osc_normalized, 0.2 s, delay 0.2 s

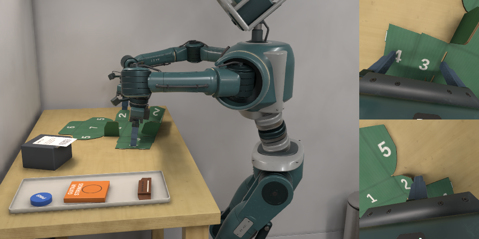R 608 -169 36, 14 -2 -99, 3 -100 2, 0. L 441 123 16, 14 5 -99, 37 -93 0, 110. Base. Camera -158 1500 512, 28 -92 -27, -96 -29 0

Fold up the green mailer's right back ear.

[-0.023, 0.103, 0.050, 0.071, 0.018, 0.003, 0.99, 0.000, 0.000, 0.000, 0.000, 0.000, 0.000, -1.00, 0.000, 0.000, 0.000]
